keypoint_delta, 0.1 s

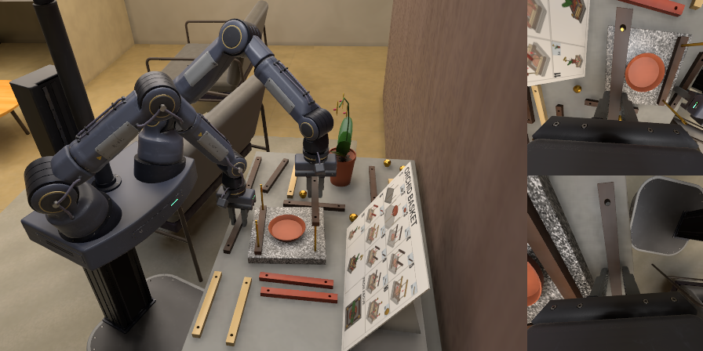R -133 922 1017, 0 100 0, -97 0 26, 26. L 100 784 972, -1 100 0, -100 -1 7, 19. Base. Camera 937, -4 59 81, 100 6 0

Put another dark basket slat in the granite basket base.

R500500500475500506525500493 L500500500518500499481500501 B500500500
